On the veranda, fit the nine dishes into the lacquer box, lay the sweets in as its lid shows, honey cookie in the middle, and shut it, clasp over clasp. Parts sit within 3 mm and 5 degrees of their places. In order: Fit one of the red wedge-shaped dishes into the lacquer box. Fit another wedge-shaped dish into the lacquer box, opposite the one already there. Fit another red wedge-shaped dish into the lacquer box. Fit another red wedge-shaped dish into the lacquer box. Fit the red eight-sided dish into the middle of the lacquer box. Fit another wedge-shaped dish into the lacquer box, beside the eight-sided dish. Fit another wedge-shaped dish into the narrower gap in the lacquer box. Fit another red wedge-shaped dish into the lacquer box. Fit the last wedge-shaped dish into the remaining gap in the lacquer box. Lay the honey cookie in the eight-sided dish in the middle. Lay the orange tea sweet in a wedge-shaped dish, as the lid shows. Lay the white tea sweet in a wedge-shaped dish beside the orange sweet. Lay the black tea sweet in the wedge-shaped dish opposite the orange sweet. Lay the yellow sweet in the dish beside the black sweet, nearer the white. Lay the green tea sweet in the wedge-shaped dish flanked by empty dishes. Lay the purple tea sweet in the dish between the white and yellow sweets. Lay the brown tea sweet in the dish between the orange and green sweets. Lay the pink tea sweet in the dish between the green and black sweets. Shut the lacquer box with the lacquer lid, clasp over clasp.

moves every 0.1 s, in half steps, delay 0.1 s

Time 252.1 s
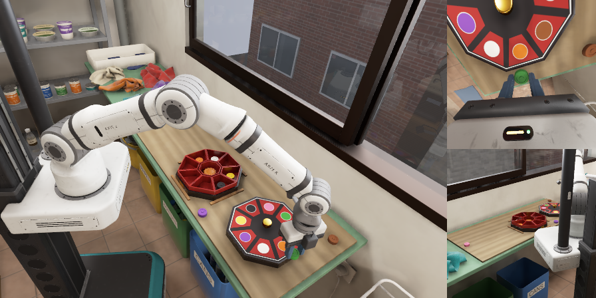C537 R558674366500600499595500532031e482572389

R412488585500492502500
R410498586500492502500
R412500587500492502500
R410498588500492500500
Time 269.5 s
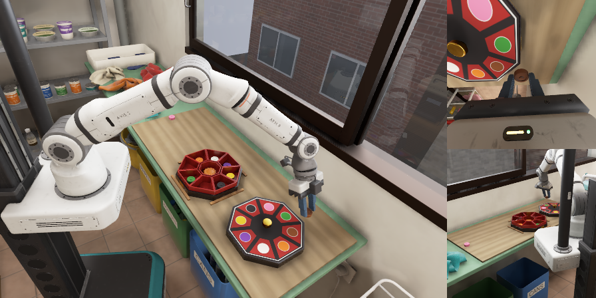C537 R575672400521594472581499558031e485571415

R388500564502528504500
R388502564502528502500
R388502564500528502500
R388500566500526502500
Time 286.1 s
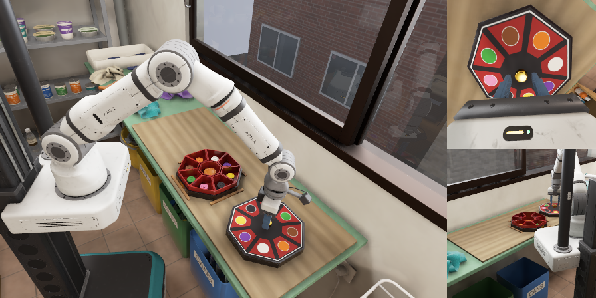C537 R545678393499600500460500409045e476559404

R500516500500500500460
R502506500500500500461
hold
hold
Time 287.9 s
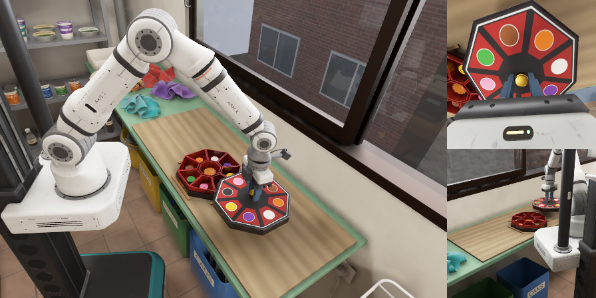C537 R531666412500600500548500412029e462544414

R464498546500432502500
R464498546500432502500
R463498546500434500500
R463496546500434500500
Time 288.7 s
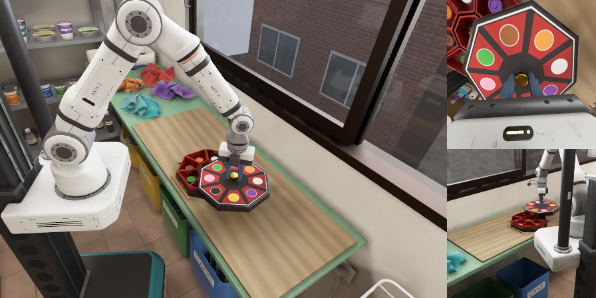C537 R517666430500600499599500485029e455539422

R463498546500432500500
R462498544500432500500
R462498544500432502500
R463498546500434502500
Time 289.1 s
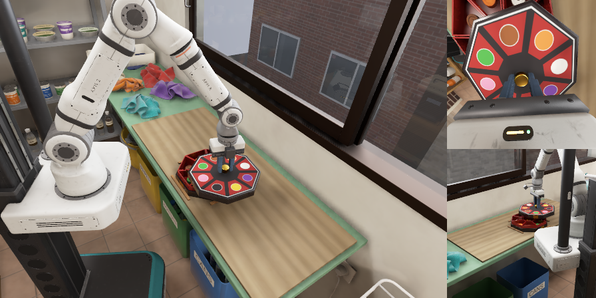C537 R510666440500600499594500533029e451537427

R464496546502434500500
R464498544502434500500
R464504542500436500500
R468510539500442500500
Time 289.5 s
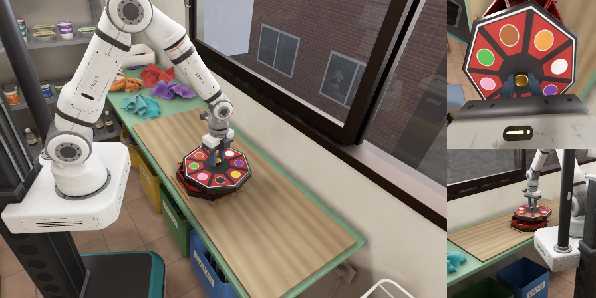C537 R502666450500600500563500577029e446535432

R477514531500456500500
R484514518500472500500
R491512509500486500500
hold
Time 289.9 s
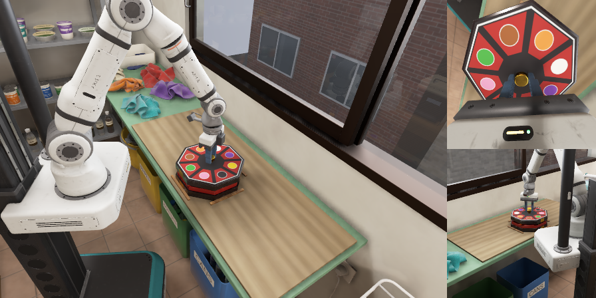C537 R498669456500600499540501592029e446536435

hold
hold
R500498500
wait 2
R500500500
R500506500
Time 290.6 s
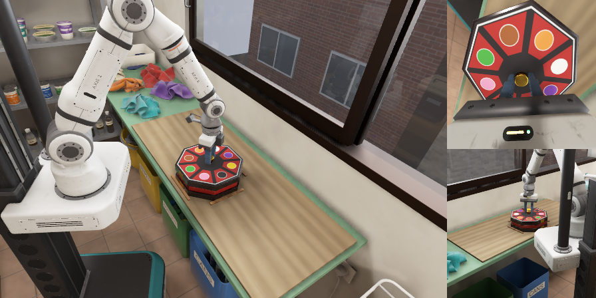C537 R497670456500600499538501592029e447536435

R500510500
R500510500
R500508500
R498510500
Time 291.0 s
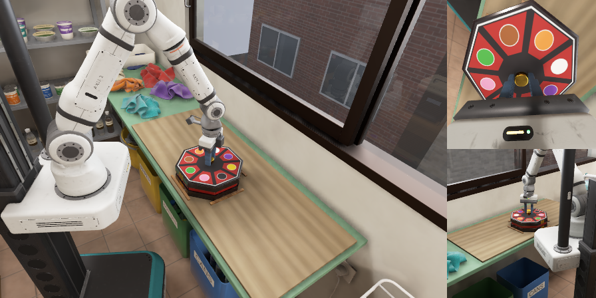C537 R497672456500600499538501592029e448537436

R498510498
R500510498
R500510500
R500510500
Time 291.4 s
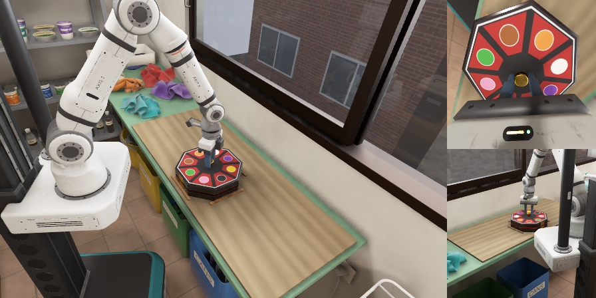C537 R497674456500600499538501592029e450538436

R500508500
R500504500
hold
hold
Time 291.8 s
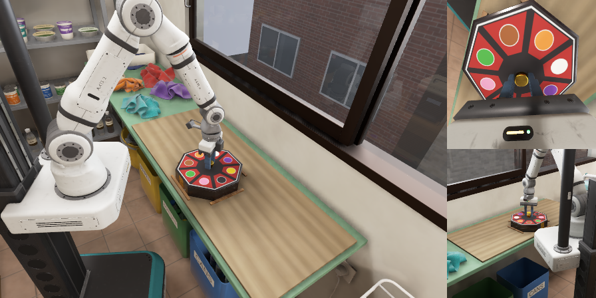C537 R497676456500600499538500592029e451539437

R500498500
hold
hold
hold
R500500500500500500515
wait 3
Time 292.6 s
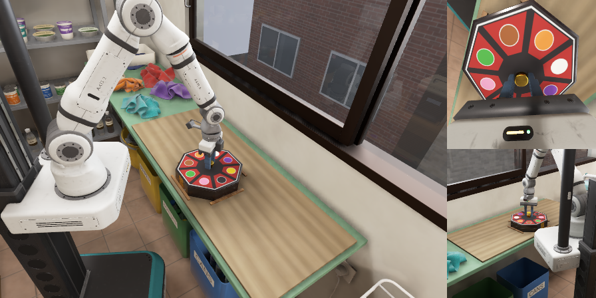C537 R497676456500600499538500592033e451539437

hold
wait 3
R500492500
R500482500500500500540
R498456500500500500540
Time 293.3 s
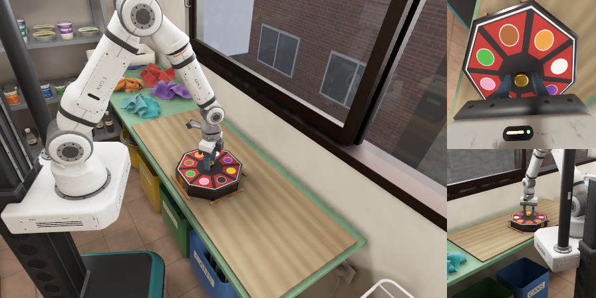C537 R497675456500600499538501592044e451539437

R496430498500500500540
R487412491500500500540
R474408483500500502540
R461408474500500502540
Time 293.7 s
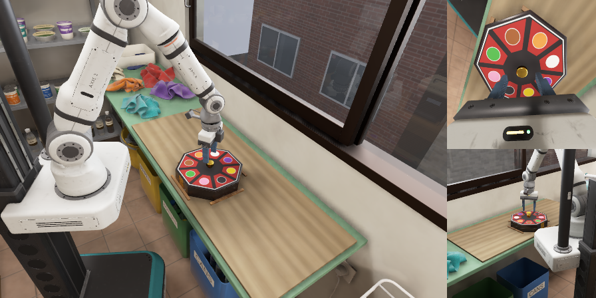C537 R496663455500600499538500592065e442533433

R455414468500500500537
R457430470
R466448477
R480468486
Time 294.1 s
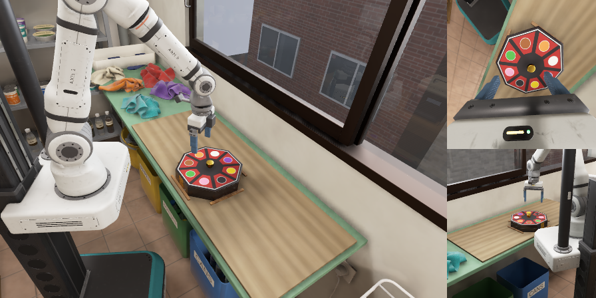C537 R487644449500600500538500592105e421524423

R489484493
hold
hold
R500500500
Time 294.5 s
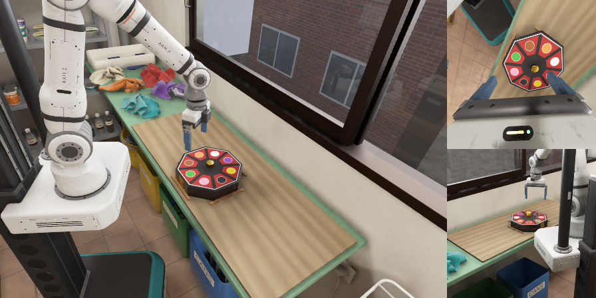C537 R485641448500600500538500592110e418523422

hold
hold
hold
hold
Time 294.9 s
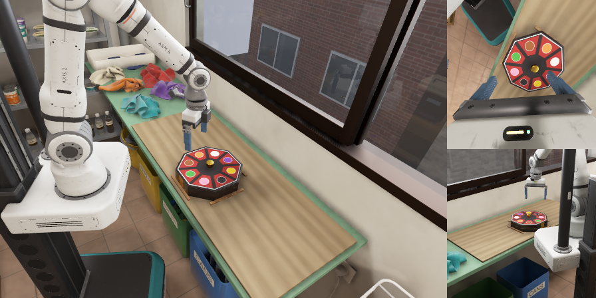C537 R485641448500600499538501592110e418523422

hold
hold
hold
hold
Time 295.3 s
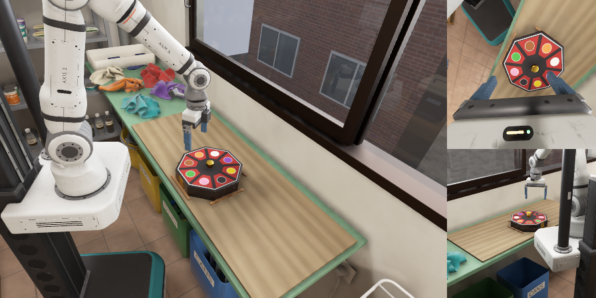C537 R485641448500600499538501592110e418523422

done
